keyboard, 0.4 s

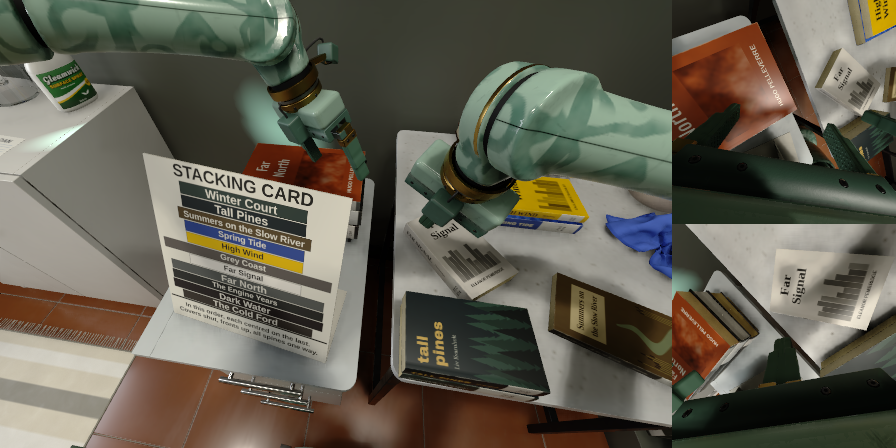R 140 318 263, -4 95 31, 74 24 -63, 0. L 0 298 370, 39 92 1, 65 -27 -71, 110. Base. Head 9 52. Camera 1194, 0 78 62, 100 0 0

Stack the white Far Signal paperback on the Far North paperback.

R> d58 f3 s33 k3 e8 j4 L> d84 f3 s19 k1 e8 j1
